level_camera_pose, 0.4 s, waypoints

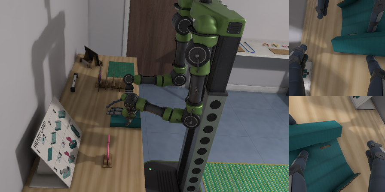R -79 1046 1451, -51 71 -49, -86 -45 26, 126, tips 0 -75 145, 12 74 147, -12 74 147. L -68 1017 1349, -59 69 41, 78 63 6, 126, tips 0 76 144, 12 -74 147, -12 -74 147. Base. Camera 1098, 5 53 85, 100 -10 0
R480762613449571451414455526126t500500500i500500500m500500500 L483754587441569541578563506126t500500500i500500500m500500500 B500500500

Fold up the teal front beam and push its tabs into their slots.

R481764613446570453416452526126t500488495 L483749587440565546578562513126t500496502m500499500
